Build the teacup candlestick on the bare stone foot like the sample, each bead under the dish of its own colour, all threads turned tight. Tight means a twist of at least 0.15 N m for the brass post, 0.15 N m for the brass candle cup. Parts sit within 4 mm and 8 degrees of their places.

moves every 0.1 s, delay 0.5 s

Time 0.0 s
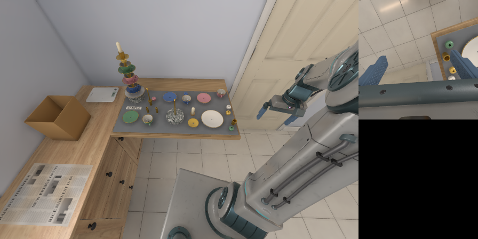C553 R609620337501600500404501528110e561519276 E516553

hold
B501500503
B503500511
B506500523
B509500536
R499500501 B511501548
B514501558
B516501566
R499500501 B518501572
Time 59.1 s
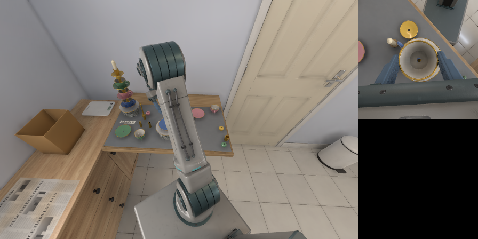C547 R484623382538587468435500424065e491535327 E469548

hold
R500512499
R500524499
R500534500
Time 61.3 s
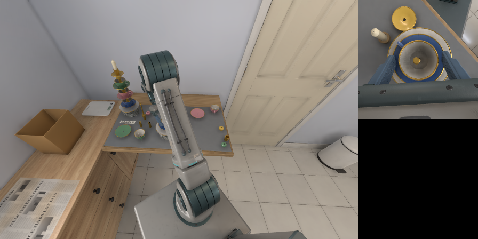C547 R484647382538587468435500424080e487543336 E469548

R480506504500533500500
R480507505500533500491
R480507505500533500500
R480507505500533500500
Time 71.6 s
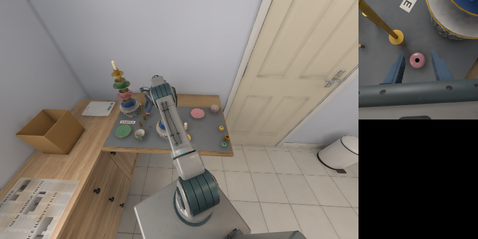C547 R442666427458587473445500584046e485585363 E469548

hold
hold
hold
R501500500500500500476
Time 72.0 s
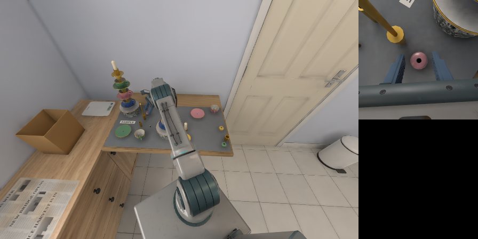C547 R442673426459587473445500584046e484588364 E469548

hold
hold
hold
hold
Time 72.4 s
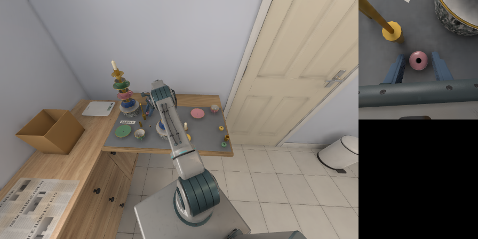C547 R442675426459587473445500584046e484589364 E469548

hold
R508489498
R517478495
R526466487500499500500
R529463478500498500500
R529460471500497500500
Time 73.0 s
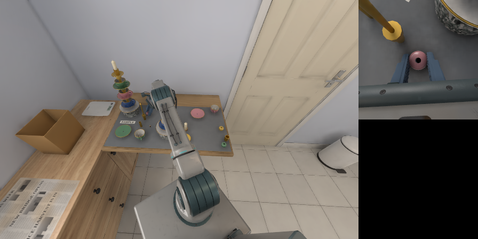C547 R442675426459587473445500584029e484589364 E469548

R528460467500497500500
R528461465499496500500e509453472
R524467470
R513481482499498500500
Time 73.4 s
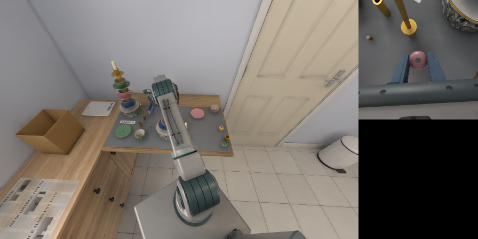C547 R449666423459587473444500583030e486580362 E469548

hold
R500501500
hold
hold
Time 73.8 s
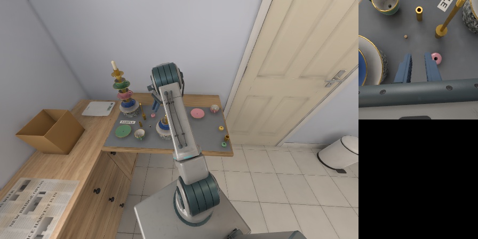C547 R460650410460587471441499581022e491559352 E469548

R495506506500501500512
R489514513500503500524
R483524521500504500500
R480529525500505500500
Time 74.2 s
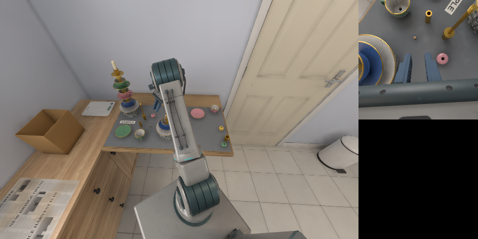C547 R462647407460587470440500580022e492553348 E469548

R480529525500506500500
R482526522500505500500
R489522514501503500500
R495519506
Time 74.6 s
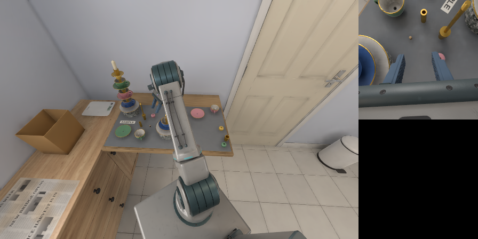C547 R460651410459587471442500582046e491556350 E469548

R500511501
hold
hold
R500500500
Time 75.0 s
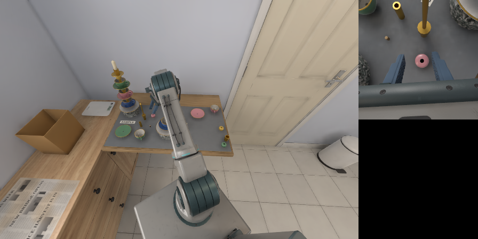C547 R452662420458587473448501585046e488569358 E469548

hold
R500505499
R502515499499501500500
R502522499
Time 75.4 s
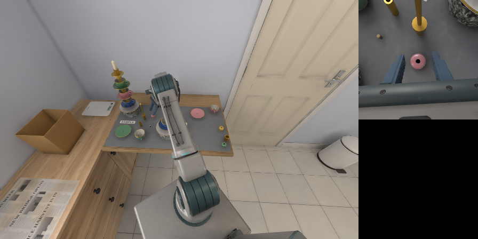C547 R452666421458587475448500585046e488573359 E469548

R502523499
R500516499
hold
hold
hold
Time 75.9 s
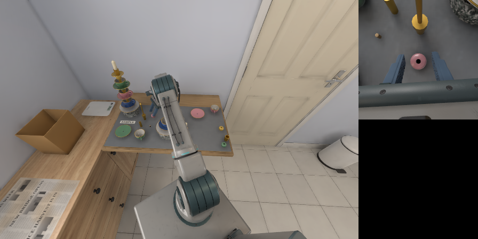C547 R452669420457587474449500586046e488574360 E469548

R500500500500500500476
hold
hold
hold
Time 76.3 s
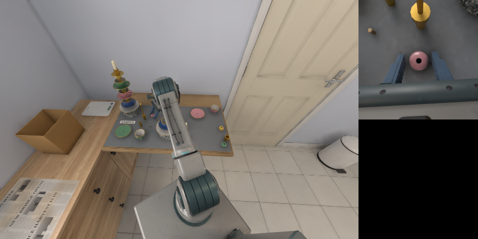C547 R452675420457587474449500586046e488578362 E469548

hold
hold
R501486499
R503471496
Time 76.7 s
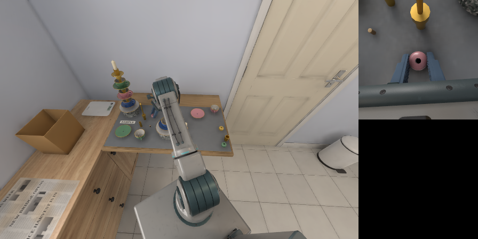C547 R452675420457587474449500586029e488578362 E469548

R511458486501498500500
R520456475500496500500
R526455469500495500500
R527456467500495500500
R527456465500495500500
R528456465499495500500
R528456465499495499500
